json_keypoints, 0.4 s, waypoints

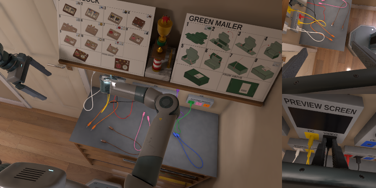R 790 -2 274, 74 -1 -67, -1 -100 0, 17. L 504 272 489, 12 -41 -90, -96 -29 0, 128. Base. Camera 80 -250 1285, 52 8 -85, 21 -98 4
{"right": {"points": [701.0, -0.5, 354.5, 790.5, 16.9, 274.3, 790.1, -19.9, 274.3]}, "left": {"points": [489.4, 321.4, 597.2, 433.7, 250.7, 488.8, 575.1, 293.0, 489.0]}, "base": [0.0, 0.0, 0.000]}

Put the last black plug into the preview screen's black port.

{"right": {"points": [698.9, -0.1, 354.5, 788.4, 24.8, 274.2, 787.8, -27.1, 274.2]}, "left": {"points": [488.8, 321.5, 597.4, 433.0, 250.7, 489.1, 574.8, 293.1, 489.3]}, "base": [-0.6, 0.0, 0.000]}
